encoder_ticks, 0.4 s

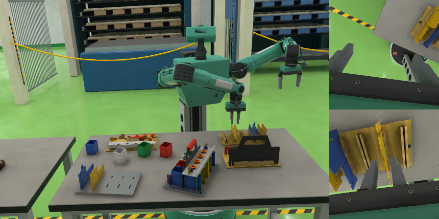R joints 107 2 -108 113 -80 68 122, 378 91 129, 0 -1 -100, -26 -97 1, 24. L joints 14 109 2 125 115 -93 34, 376 439 311, 0 0 -100, 0 -100 0, 110. Torso joints 651. Base. Camera 1841 -678 815, -91 21 -34, 25 97 -5
3269,2072,823,3339,1135,2826,3435,24,2211,3293,2075,3473,3360,995,2432,110,651,0,0,2048

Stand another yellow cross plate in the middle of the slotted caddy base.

3236,2057,788,3333,1090,2798,3450,24,2211,3294,2074,3473,3360,995,2432,110,651,0,0,2048
